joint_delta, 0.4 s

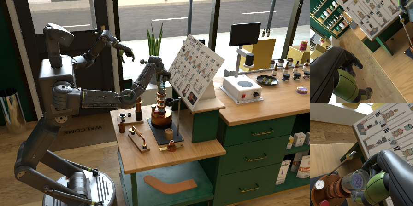R joints 78 6 -50 62 57 -79 2, 626 22 308, 0 0 -100, 74 67 0, 29, tips 15 16 124, 15 74 125, 6 45 63, -10 43 56, -22 41 51. L joints 53 59 -15 120 65 -95 27, 470 306 383, 18 -3 -98, -97 17 -18, 31, tips 15 -15 124, 15 -78 125, 6 -43 74, -10 -40 66, -21 -39 59. Torso joints 400. Base. Camera 159 -1460 1074, 24 83 -50, 96 -28 -1

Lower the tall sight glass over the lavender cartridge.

R490501498503496507499485t501521496i502479495m500500500r500499500l501500500 Lt500500500i500499500m500500499r500500500l500500500 B500500500
